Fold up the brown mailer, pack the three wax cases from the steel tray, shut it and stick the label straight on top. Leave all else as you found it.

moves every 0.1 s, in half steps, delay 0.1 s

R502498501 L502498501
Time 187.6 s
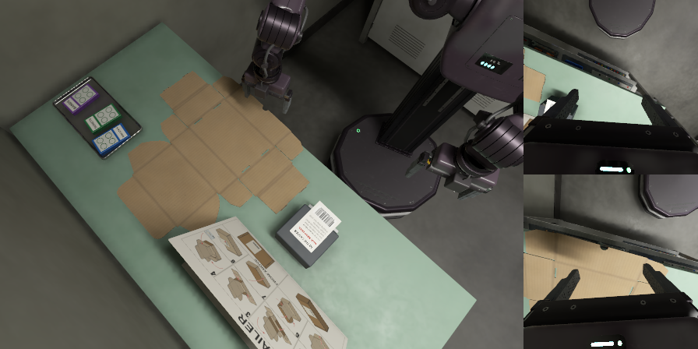C571 R503705379500600500591500458110e533609441 L596672306500600500591500458110e669571331

R502494501 L502496501
R502486501e498492499 L504488501e496492499
R502476501e498480499 L504476501e496480499
R502466501e497472497 L502466501e495470497
R504458501e498466499 L502458501e496464499
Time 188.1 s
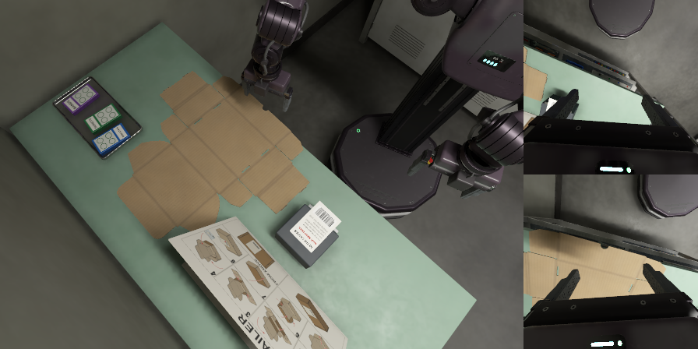C571 R503700379500600500591500458110e534604441 L596667306500600500591500458110e669567331

R502450501e499460498 L502450501e497460503
R502450501e499462498 L504452501e497460503
R502456501e498464499 L504458501e496462499
R504460501e497464497 L502460501e493464498
R502460501e497464497 L502460501e493464498
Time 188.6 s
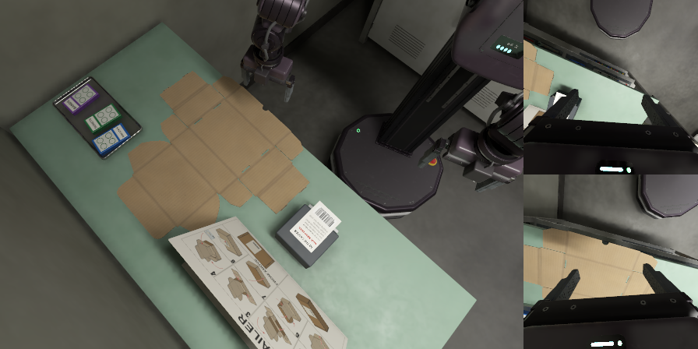C571 R503688379500600500591500458110e534592441 L596655306500600500591500458110e670555332

R502456501e498464499 L502458501e496462499
R503456503e498464499 L502458501e496462499
R505460503e498464499 L504460501e496464499
R504462501e497466497 L504462501e493464498
R502460501e495466497 L502460501e493464498
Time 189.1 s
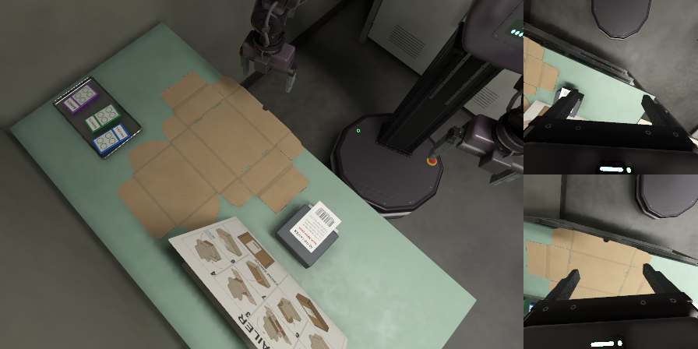C571 R503676379500600500591500458110e534581441 L596644306500600500591500458110e670544332

R502458501e497464497 L502460501e494462500
R502458501e497464497 L502460501e494462500
R502456501e498464499 L504456501e496462499
R502458501e498464499 L504458501e495464497
R505460503e497464497 L504460501e493464498
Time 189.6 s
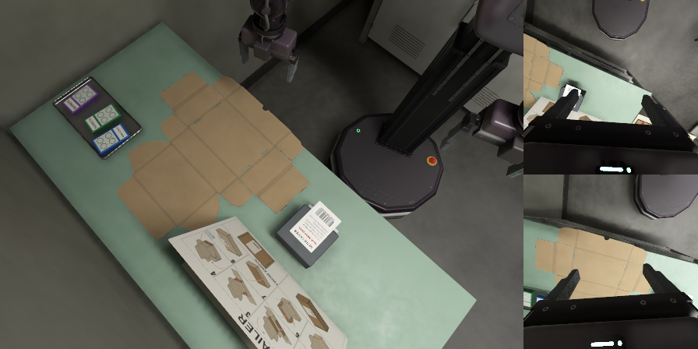C571 R503665378500600500591500458110e534570441 L596632306500600500591500458110e670533332

R505458503e497464497 L502458501e494462500
R502458501e497464497 L502460501e494462500
R502462501e495466497 L502464501e493464498
R502470501e494470495 L504472501e490466495
R502480501e494480495 L504480501e493478496
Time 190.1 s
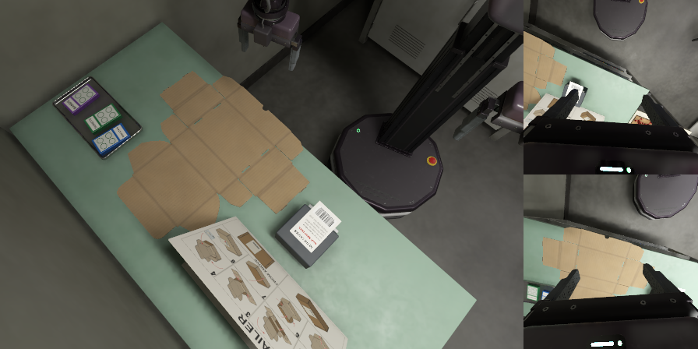C571 R503655379500600500591500458110e534559441 L596622306500600500591500458110e669522331

hold
hold
hold
hold
hold
hold
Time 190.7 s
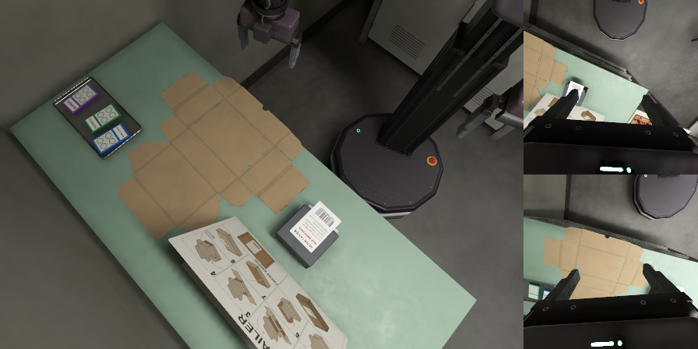C571 R503654379500600500591500458110e533558441 L596622306500600500591500458110e669521331

L503500503
L499502504501496502500
L495506510502492506500
L489510514502490508500
L485516519505486509500
L482518522507482510500
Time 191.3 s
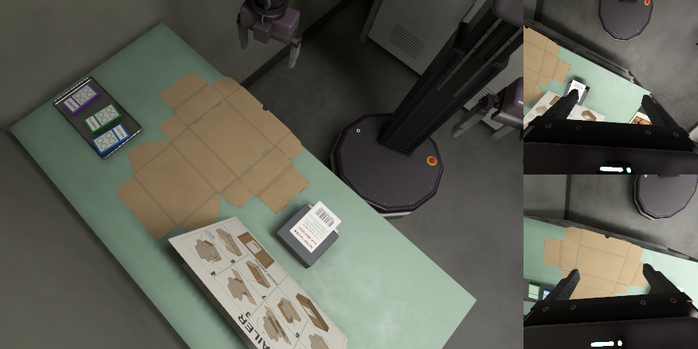C571 R503654379500600500591500458110e533558441 L594624309496600501593504464110e670522328

L477520528508478512500
L472520533510474514500
L470522538513470517500
L469524543518466518500e501538448
L468526547522464517500e500546444
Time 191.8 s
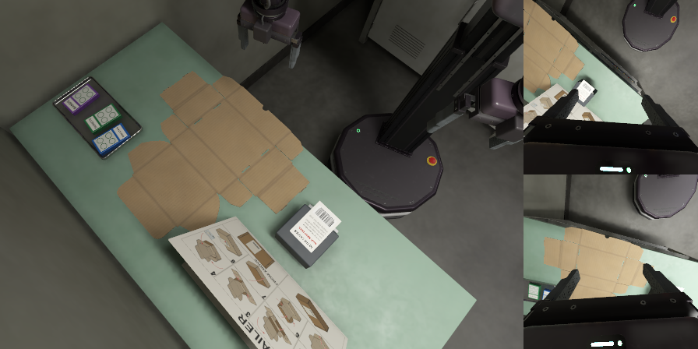C571 R503654379500600500591500458110e533558441 L586630317482598509598519489110e671529317

L469526549523464514500e497550447
L470526553527464513500e497554449
L473524556531460512500e499560448
L473520556533458511500e502566449
L472516554535456513500e502574451
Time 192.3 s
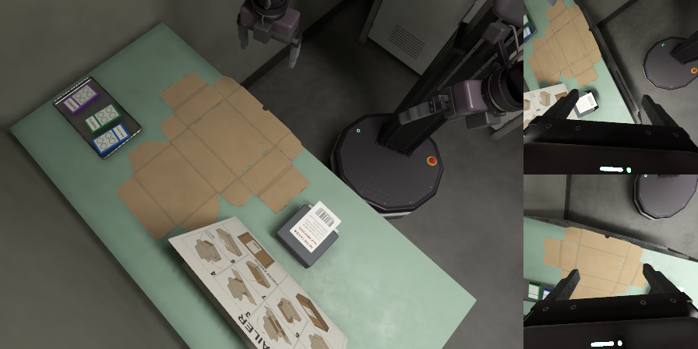C571 R503654378500600500591500458110e533558441 L576638331464590523591528531110e671544303

L474510552539452511500e507582452
L474504545544448508500e508584458
L474502539547444505500e508588464
L476498530549442504500e515596466
L477494521551440504500e521600471
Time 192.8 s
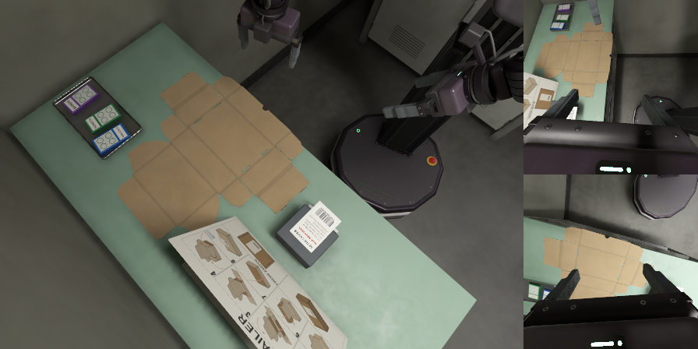C571 R503654378500600500591500458110e534558441 L568640344443575534561511579110e675568291

L482494510552438501500e522596481
Re498512499 L487494498556436500500e528600488
L488492489558434499500e528604496
L484486482563432500500e526602505
L480480475568430505500e526596511
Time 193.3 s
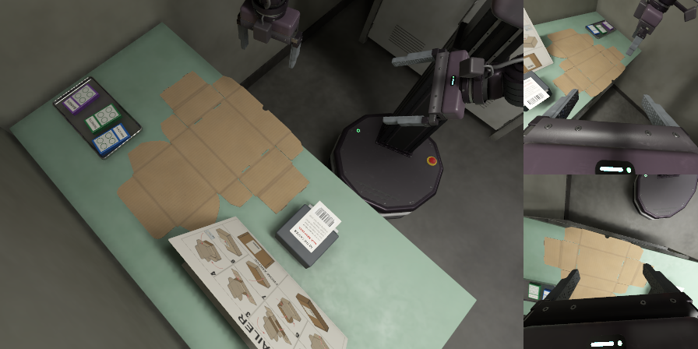C571 R503654378500600500591500458110e533558441 L562638344423558527504462592110e683595288

L478470467574428509500e525596520
L480466454578428510500e524594526
L489472441580428510500e524588532
L499484427583426511500e526584538
L513498419583426511500e528580544
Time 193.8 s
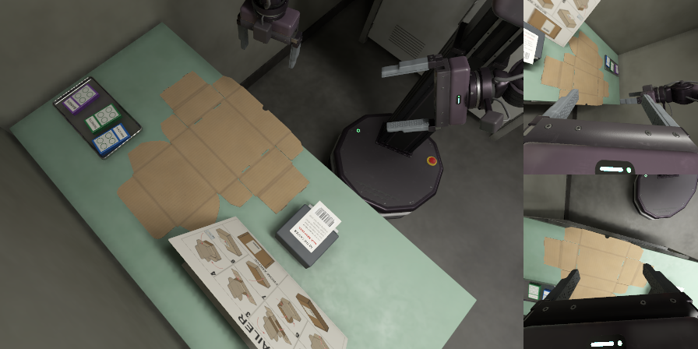C571 R503654379500600500591500458110e533558441 L557631330408539502463411528110e691620296

L529512414580426510500e529574548
L541526413578426508500e529568550
L552542414574428509500e530560552
L563554419571428508500e532554553
L572562426567430507500e530546554
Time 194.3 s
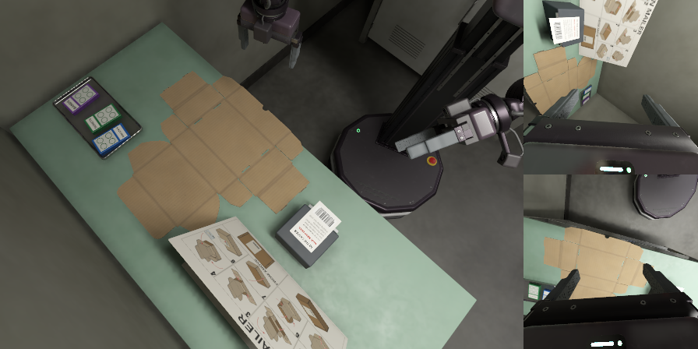C571 R503654379500600500591500458110e533558441 L565637309414542471480419445110e698636307

L579566437562430506500e530540554
L585570448558432506500e528534552
L586572458551436504500e527530548
L588572467547438503500e526524546
L589568476542440502500e524520545
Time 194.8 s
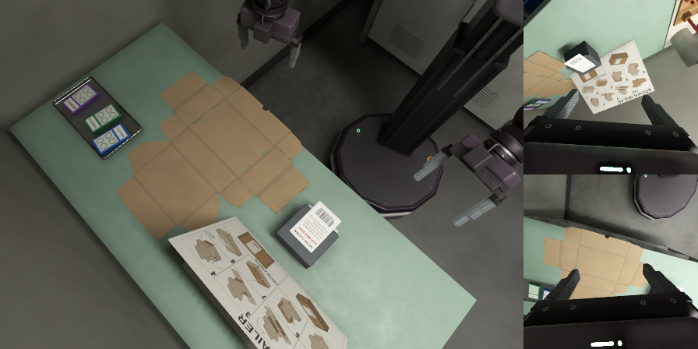C571 R503654379500600500591500458110e533558441 L589659291441564450539469413110e710648325

L585562485535446500500e522516539
L579558491531450499500e519512536
L574550497529454500500e516510533
L567544501525460499500e515508529
L559538503518466497500e513506523
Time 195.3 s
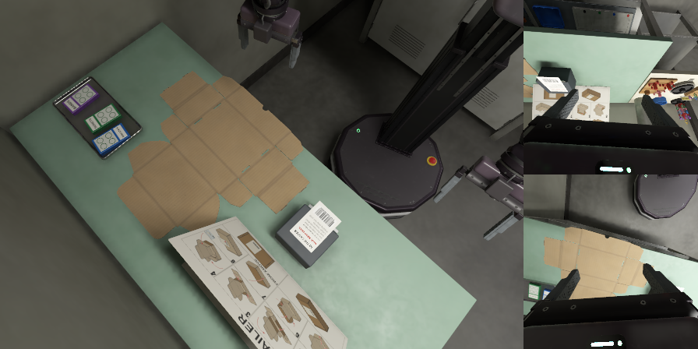C571 R503654379500600500591500458110e533558441 L611675287466580451578495437110e717652336

L550530506516472497500e510504520
L540522507512478499500e506502515
L530516504508482498500e505502511
L520512503506488498500
L509504503
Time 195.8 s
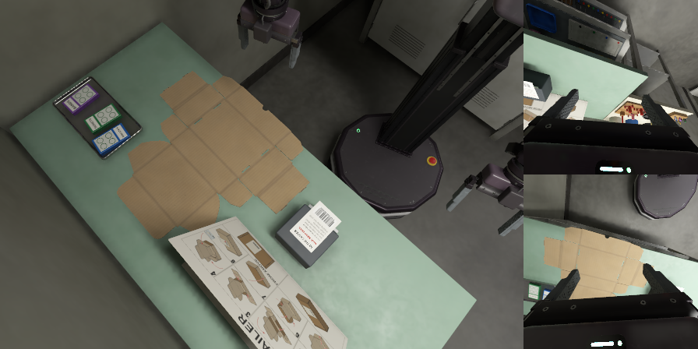C571 R503654379500600500591500458110e533559441 L622682289478586455590500456110e719652340

L504498501
hold
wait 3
L504498501
L505498503
hold
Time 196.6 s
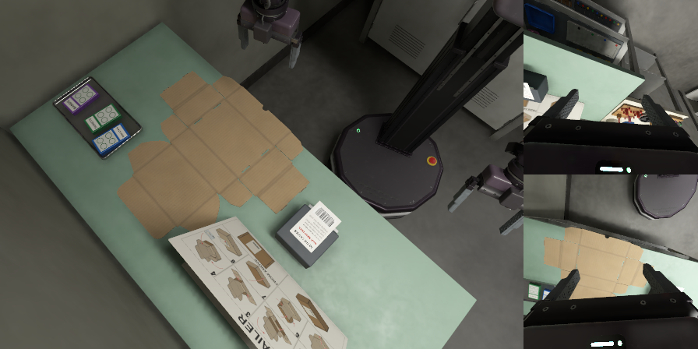C571 R503654379500600500591500458110e533558441 L623683289479587455590500457110e720652340

hold
hold
hold
Re495520506
Re492534509
R506498500500500500460
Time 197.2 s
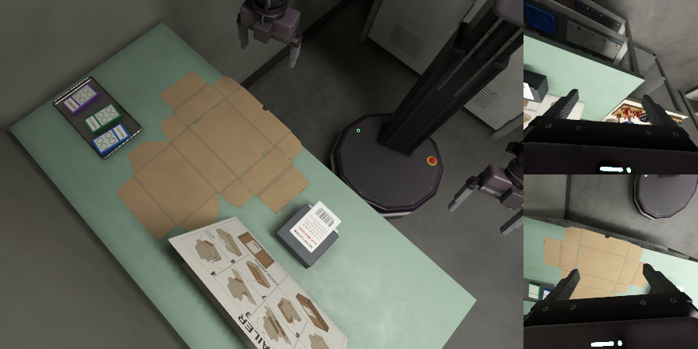C571 R503654378500600500591500458110e533562442 L623683289479587455590500457110e720652340

R515502494499494502500e496516501
R527508486499486504500
R546514472498474507500
R561520459497464509500
R569522452497460509500
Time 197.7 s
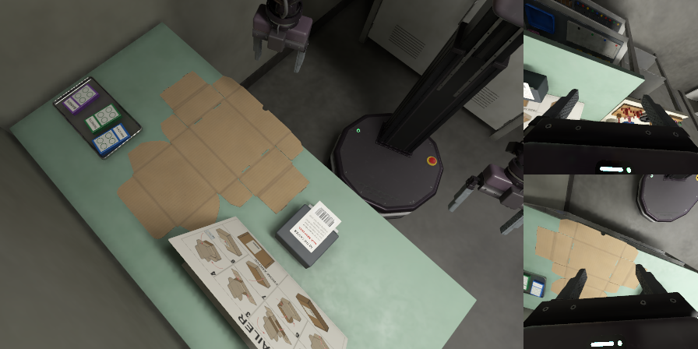C571 R512658372495600498597504475070e531566442 L623683289479587455590500457110e720652340

R571524452497460511500
R571526452495460512500
R569524452495460510500
R558518462496466507500
R546514472498474507500e490564474
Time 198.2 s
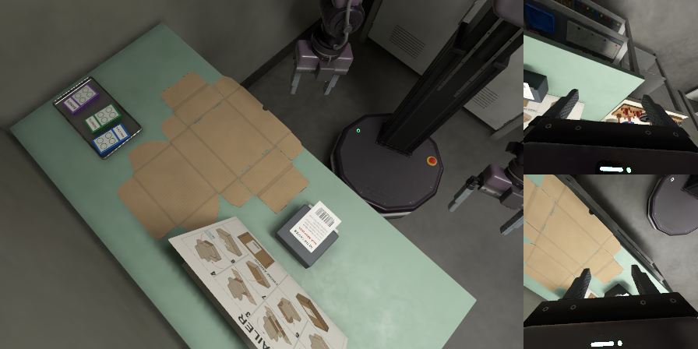C571 R530664359488599491598513512070e526585436 L623683289479587455590500457110e720652340

R541512475498478507500e492542473
R545514468496476507500e491528463
R558520462496468507500e492534452
R567522453497460509500e489538443
R572526454497458511500e492536431
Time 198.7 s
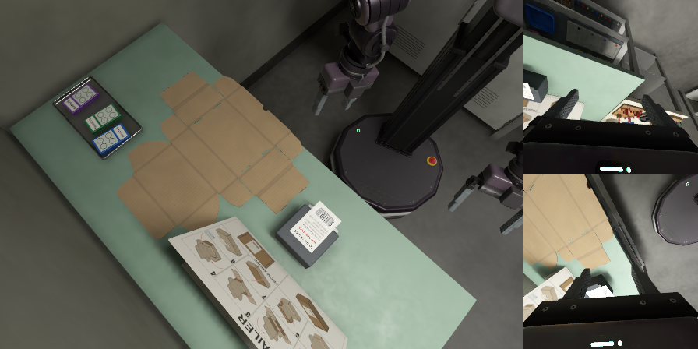C571 R544670349484597484590521539070e524595425 L623683289479587455590500457110e720652340

R571524452495460512500e497536428
R571524452497460509500e499532427
R571524452497458509500e500516423
R571524452495458512500e501508420
R569524452495460512500e510516422
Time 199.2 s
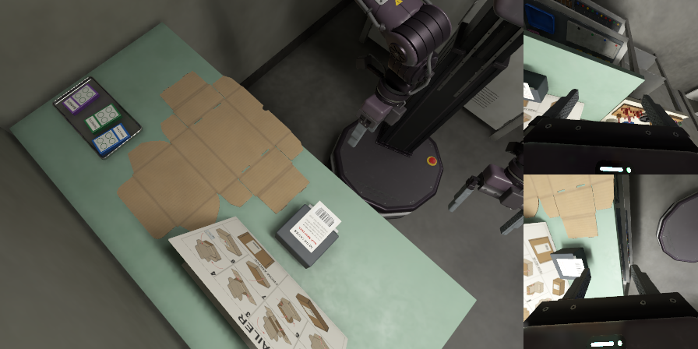C571 R563677335482595474564532570070e524601404 L623683289479587455590500457110e720652340

R568524455497462509500e516524428
R563520460496466507500e515516439
R546514472496474507500e510500451
R526508484497484505500e507490467
R511502495
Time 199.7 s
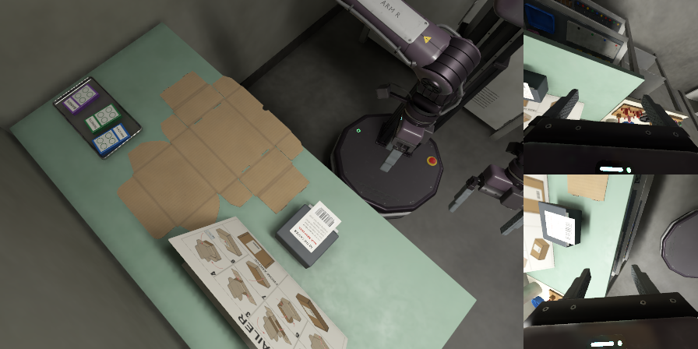C571 R577682325483593466540538583070e527604388 L623683289479587455590500457110e720652340

hold
hold
hold
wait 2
R503498503
hold
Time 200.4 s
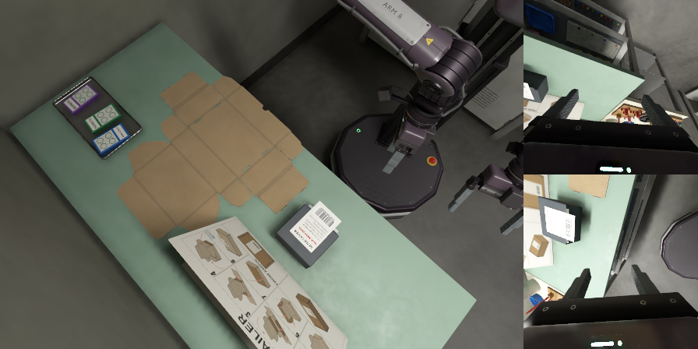C571 R577682325483593466540538583070e527603388 L623683289479587455590500457110e720652340

R502498501
hold
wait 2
B501497498
B502489493
B503480488
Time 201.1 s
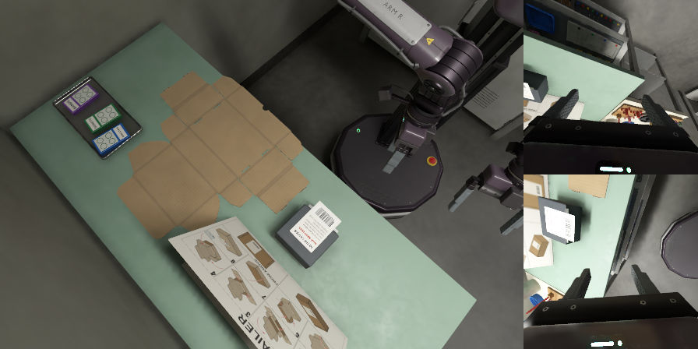C571 R576682325483593466540538583070e525603389 L622683289478587455590500457110e717652340

B504471483
B505463478
R495500506 B506456473
B506450470
B507446468
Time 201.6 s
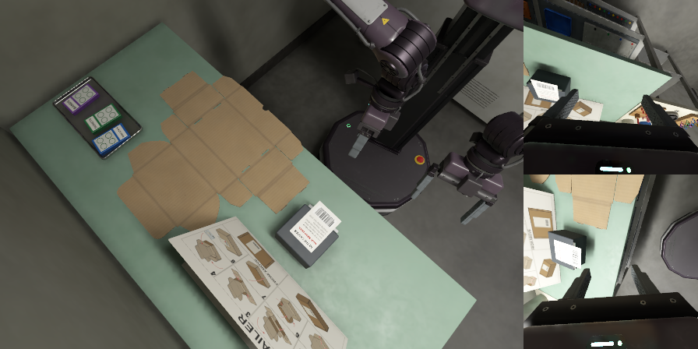C571 R551682338480593468547538580070e504603408 L594683298475587457586500449110e691652341

B507443466
B507442464
B507441464
B507442465
B507445467
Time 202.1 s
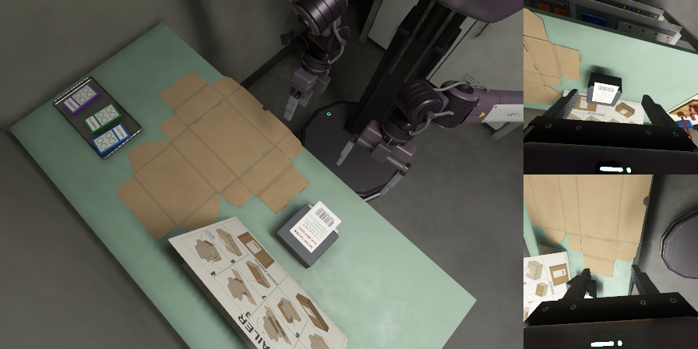C571 R513682364476593470557538573070e476603440 L550683319469587461579500438110e652652348

B507449469
B506454472
B505460475
B505468480
B504476485
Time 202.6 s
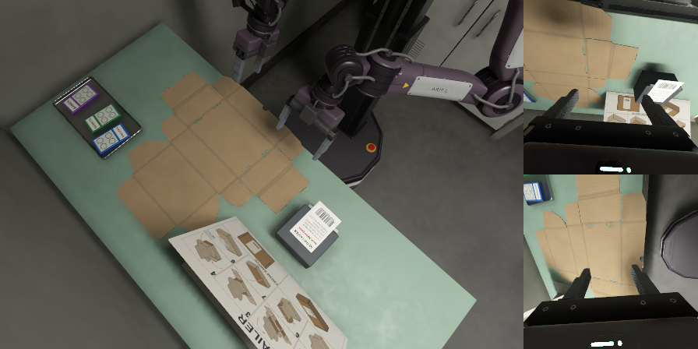C571 R485682389473593473565538566070e458603466 L517683340465587464571500430110e624652357

B502484490
B501492496
hold
hold
hold
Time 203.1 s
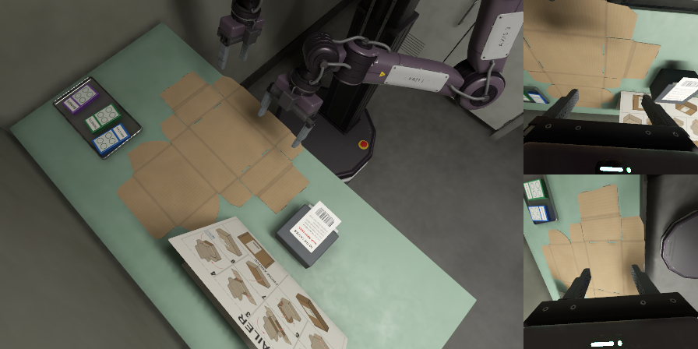C571 R480682395473593474567538564070e455603470 L510683345464587465570500428110e619652359

hold
hold
R503506503498500501500 L493510504501500498500
R509516503497500503500 L482522503505500494500
R516532504494500508500 L466538504508500491500
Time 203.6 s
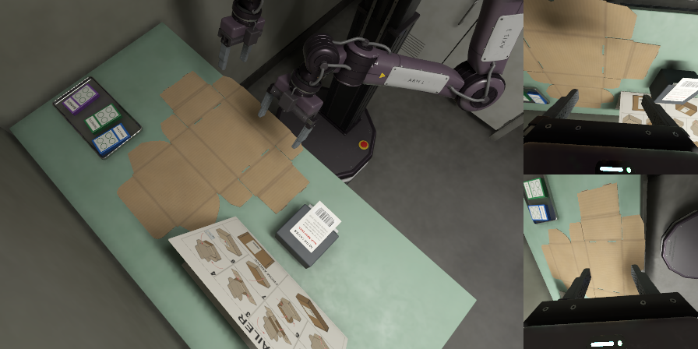C571 R480683395472592473566539564070e455604471 L509684345466588466570500428110e616653361

R520548504490500509500 L452554506511500488500
R523558506488500510500 L445562506512500486500
R525562507489500512500e502512508 L443564506512500486500
R527562507487500512500e497494482 L444564508511500486500
R525558505487500512500e490482453 L445562506511500486500
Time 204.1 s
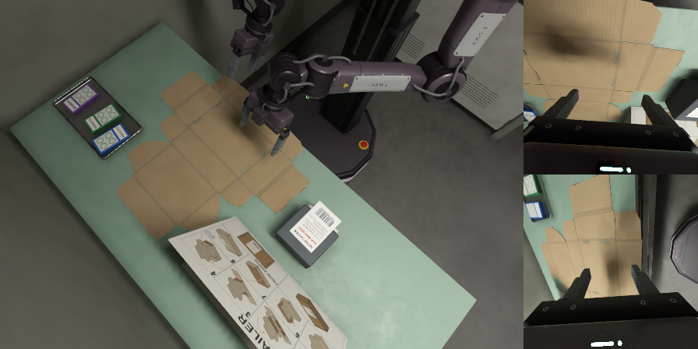C571 R485697396465587466563549560070e457609474 L496699346476594475570499428110e599656368

R523556508489500512500 L447560503512500486500
R519550507491500511500 L449558505513500488500
R514536504492500509500 L462546505510500491500
R511522503493498506500 L478528504505500494500
R509510503 L492512502501500498500
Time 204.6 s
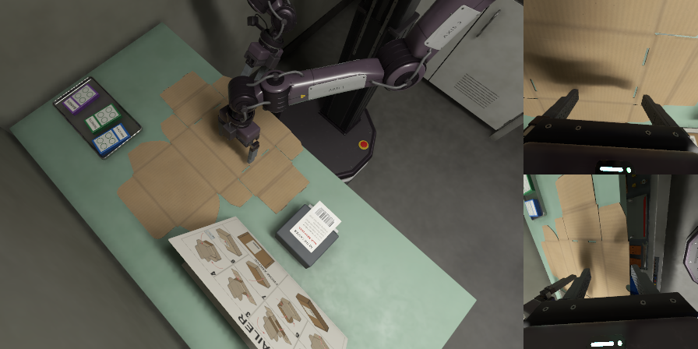C571 R490712398456579458557561555070e457607452 L480716347489598486569497428110e575650371

hold
hold
hold
R502500499 L502500499
hold
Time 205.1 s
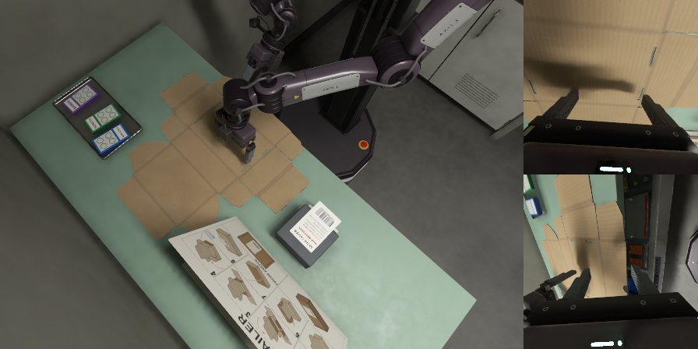C571 R490712398455578457556562555070e457607451 L479717348490598486569497428110e574650371

hold
R504500499
hold
hold
hold
R507502504 L503514497
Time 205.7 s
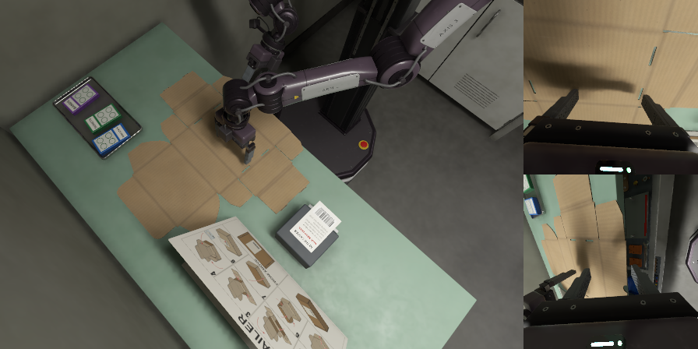C571 R491713398455578457556562555070e457607451 L479717348489598486569497428110e574650371

R511506507 L505530494
R513506509 L506534498
R511506507 L505530503
R508504506 L506522505
L510520505
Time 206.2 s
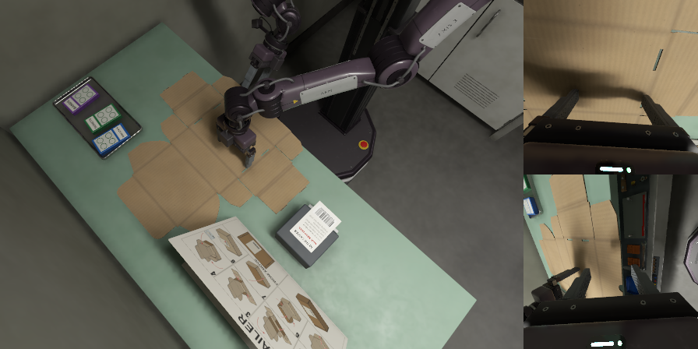C571 R493714399455579457556562555070e458608449 L479723347489598486569497428109e573649371

L516520512
L524518518
L530518522
L530518522
L525518515
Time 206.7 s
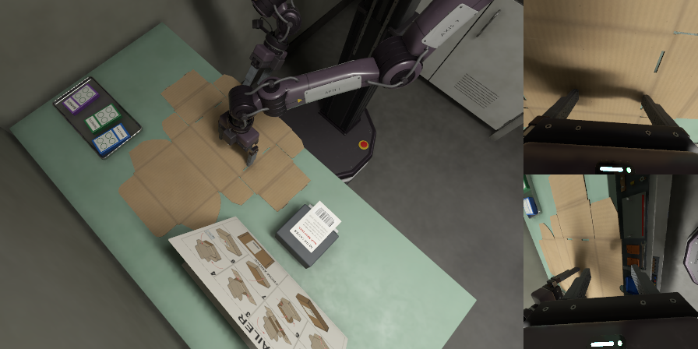C571 R493715399455579457556562555070e458608448 L481723350486598486570500429110e577651373

hold
L516518506
hold
R500502500 L514520504
R495514497 L512526505
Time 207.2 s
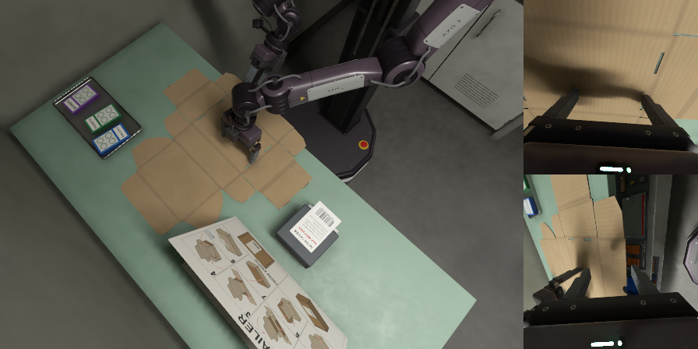C571 R493715400455578457556562555070e459608448 L482724351487598486570500429110e578652373

R488526493 L509532503
R481534485 L510536505
R475534478 L510538505
R477524480501500498500
R483508484
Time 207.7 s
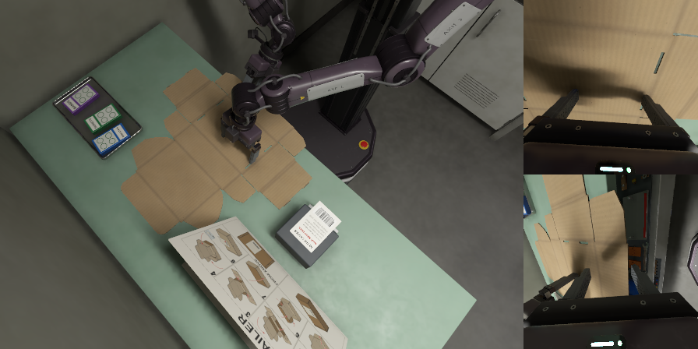C571 R488723395455579457557562555070e460612448 L482724351487598487570500429110e576651373

R487494491e497502518 L510540505498500494500
R492486494e494498523
R491476492498500501500e493492519
R489468491
R486462488500500500500
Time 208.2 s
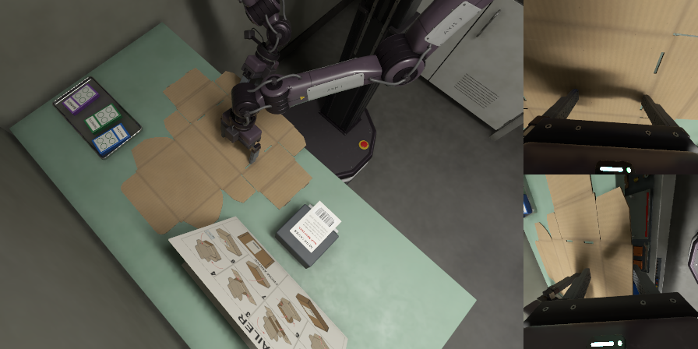C571 R487718394456579457557561555071e458611454 L482724351487598487570500429110e576651373

R481458485501500498500
R476456482499498496500
R472456481498498494500
R468462478500496492500
R467468474502496491500
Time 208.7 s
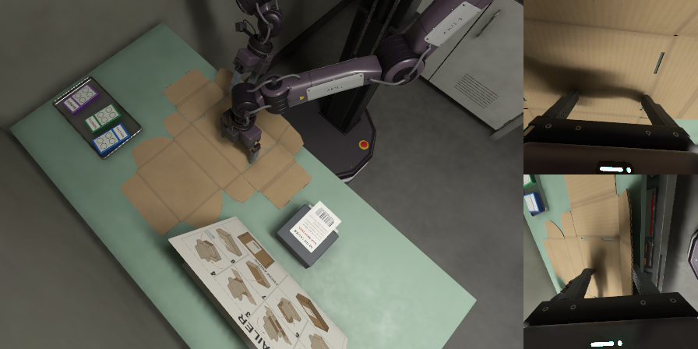C571 R481708390462582457559557557070e455606465 L482724351487598487570500429110e576651373

R464474471500496492500
R460480470498496492500e494478508 L510540505498502494500
R459488466498498494500
R458498464498498494500
R461510466496496495500
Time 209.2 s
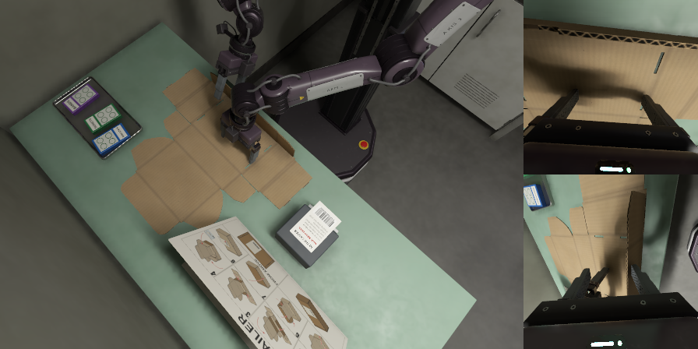C571 R472704383470584456561553559070e454602467 L482724351487598487570500429110e576651373

R466520468497496497500
R474526474498498499500
R482528482
R488528489
R494528493 L510536505
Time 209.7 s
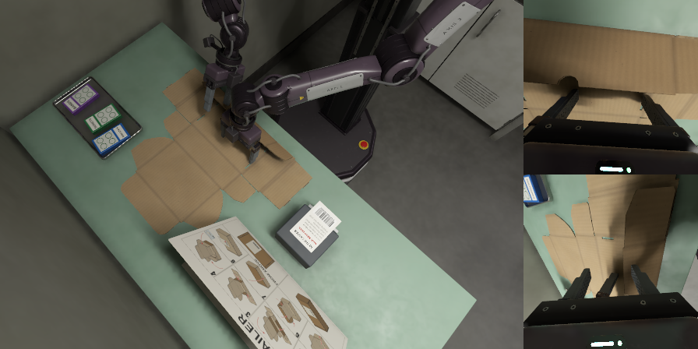C571 R466710377472584454561553559069e455604463 L482724351487598487570500429110e576651373

R495530497 L507522504
R498532499 L506506500498502494460
L505482488499502496460
L505462469499502498460
L511466440500500506460
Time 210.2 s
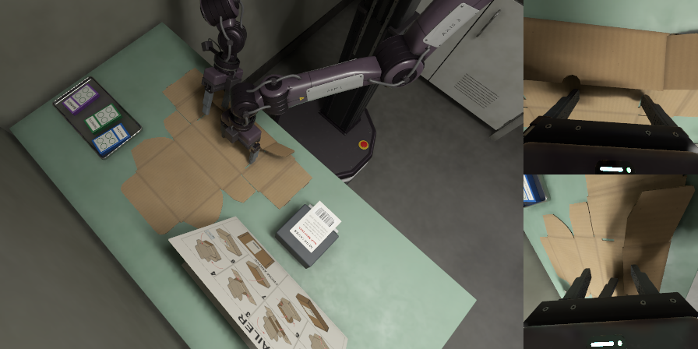C571 R465711376472584454562552559069e455605463 L482720348488598487570499429093e577651372

L522484418503500510460
L525494409503500512460
L523496408503500512460
L522500412503500512500
R503522503498498501500 L522504418503500510500
